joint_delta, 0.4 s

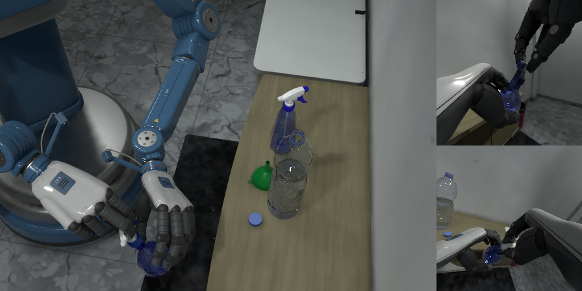R joints 19 27 -35 121 14 -58 36, 699 -35 238, 33 31 -89, 88 25 41, 11, tips 12 51 176, 32 76 174, 12 91 179, -15 61 79, -31 59 72. L joints 19 29 -56 99 -56 -32 128, 741 -5 125, 58 -61 -54, -78 -23 -58, 66, tips 19 -23 176, 30 -108 179, 5 -112 179, -18 -107 173, -39 -106 155. Torso joints 231. Camera 1229 -153 1151, -51 35 -79, 57 82 0

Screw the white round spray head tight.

R499494502500493491506489t526539483i499496498m495472486r500500500l501500500 L488490510495464495518485t501462491i499523495m501515496r502508498l500499500
